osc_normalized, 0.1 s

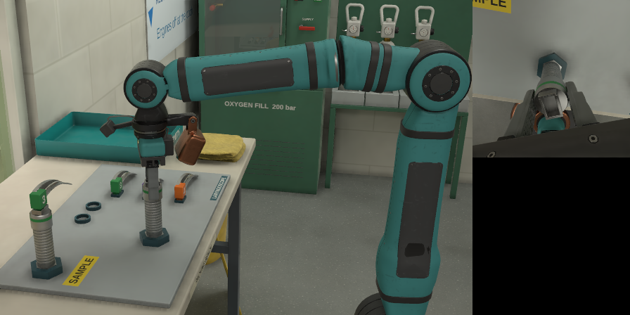R 569 122 132, -1 1 -100, 45 -89 -1, 39. Camera 95 1266 701, 23 -90 -38, -97 -25 1

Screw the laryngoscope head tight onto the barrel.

[0.000, 0.000, 0.000, 0.000, 0.000, 0.000, 0.02]
